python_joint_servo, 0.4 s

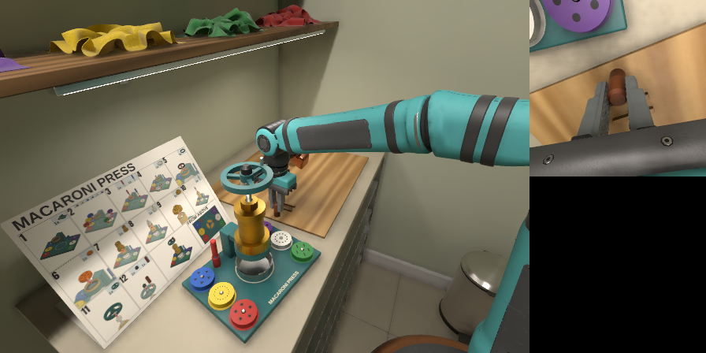R joints 19 1 108 0 70 84, 622 -189 47, 0 0 -100, 98 -22 0, 18. Camera 337 404 559, 41 -75 -52, -89 -46 -4
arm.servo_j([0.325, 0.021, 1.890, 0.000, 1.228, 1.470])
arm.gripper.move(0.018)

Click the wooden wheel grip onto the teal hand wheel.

arm.servo_j([0.324, 0.016, 1.872, 0.000, 1.251, 1.471])
arm.gripper.move(0.000)
